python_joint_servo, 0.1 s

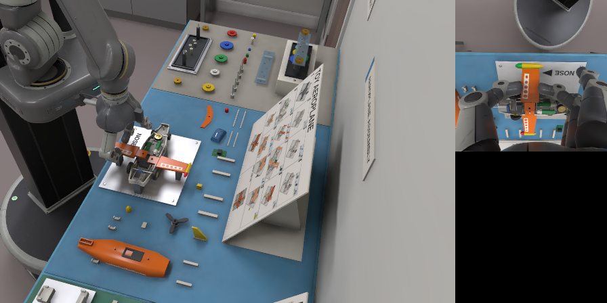R joints -25 1 -22 143 -13 44 -123, 361 13 71, -3 -2 -100, -43 90 -1, 27, tips 0 -28 158, 30 95 176, 0 23 160, -30 103 174. Torso joints 654. Base. Camera 1006 -385 887, -40 53 -75, 75 66 7
arm.servo_j([-0.438, 0.023, -0.378, 2.491, -0.219, 0.772, -2.139])
arm.gripper.move(0.027)
arm.move_thumb(0.000, -0.028, 0.158)
arm.move_index(0.030, 0.095, 0.176)
arm.move_middle(0.000, 0.023, 0.160)
arm.move_ring(-0.030, 0.103, 0.174)
torso.move(0.654)
base.move(0.000, 0.000, 0.000)

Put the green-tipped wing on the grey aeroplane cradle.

arm.servo_j([-0.436, 0.031, -0.378, 2.493, -0.210, 0.759, -2.142])
arm.gripper.move(0.012)
arm.move_thumb(0.000, -0.022, 0.156)
arm.move_middle(0.000, 0.014, 0.157)
arm.move_ring(-0.030, 0.108, 0.170)
